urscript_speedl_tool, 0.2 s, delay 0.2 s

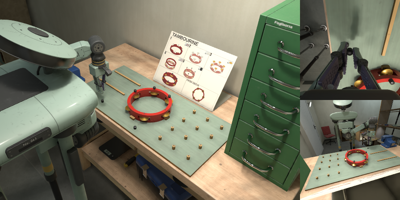R -237 836 1166, 0 100 1, 70 -1 72, 12. Base. Camera 929, 1 62 79, 100 -1 0

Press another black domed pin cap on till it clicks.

speedl(in_tool([-0.207, 0.050, -0.005, 0.00, 0.00, 0.00]), a=5)
rq_move(255)
set_base([0.000, 0.000, 0.00])
